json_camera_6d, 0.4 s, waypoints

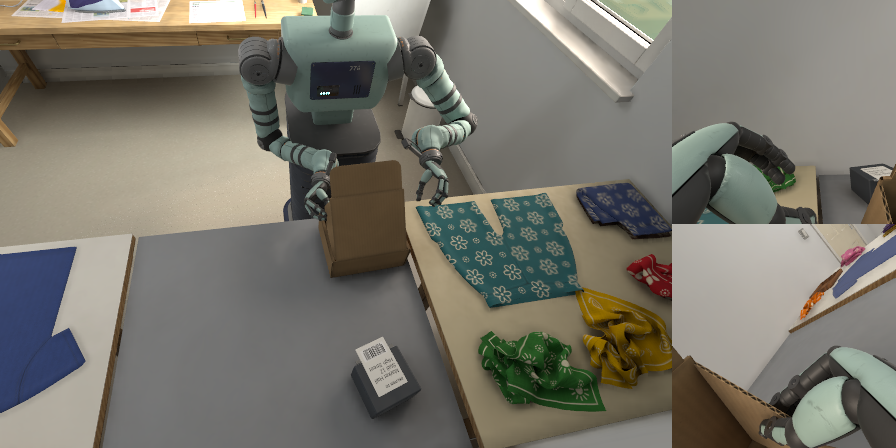R -31 -26 992, 50 74 -46, -87 42 -26, 0, tips 12 29 105, 18 39 105, 3 42 106. L 247 -67 967, -42 91 0, -61 -28 75, 33, tips 13 -16 104, 18 -62 105, 4 -63 105. Base. Camera 1704, 6 -59 -80
{"right": {"position": [-0.031, -0.026, 0.992], "rotation": [-0.003, -0.529, -0.849, -0.868, 0.422, -0.260], "gripper": 0.000, "thumb": [0.012, 0.029, 0.105], "index": [0.018, 0.039, 0.105], "middle": [0.003, 0.042, 0.106]}, "left": {"position": [0.247, -0.067, 0.967], "rotation": [-0.677, -0.312, -0.667, -0.605, -0.279, 0.745], "gripper": 0.033, "thumb": [0.013, -0.016, 0.104], "index": [0.018, -0.062, 0.105], "middle": [0.004, -0.063, 0.105]}, "base": [0.000, 0.000, 0.000]}

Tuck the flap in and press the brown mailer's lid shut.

{"right": {"position": [-0.031, -0.025, 0.992], "rotation": [-0.003, -0.527, -0.850, -0.867, 0.425, -0.260], "gripper": 0.000, "thumb": [0.014, 0.040, 0.101], "index": [0.017, 0.036, 0.103], "middle": [0.004, 0.036, 0.102]}, "left": {"position": [0.244, -0.067, 0.925], "rotation": [-0.848, -0.250, -0.467, -0.379, -0.330, 0.865], "gripper": 0.055, "thumb": [0.013, -0.006, 0.104], "index": [0.017, -0.074, 0.105], "middle": [0.004, -0.073, 0.105]}, "base": [0.000, 0.000, 0.000]}
